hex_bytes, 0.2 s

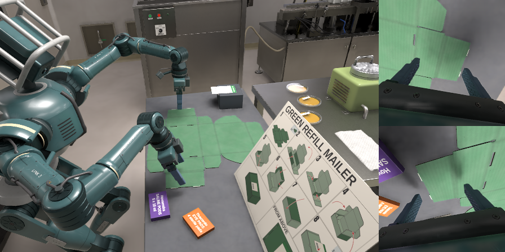R -60 603 658, 35 94 5, -6 -3 100, 91. L -75 569 1069, -7 100 -3, -5 3 100, 91. Base. Camera 648, -3 55 84, 100 5 0

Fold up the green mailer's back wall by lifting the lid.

83D7FD8A680980181A2C37859029A08198258042C3800800800
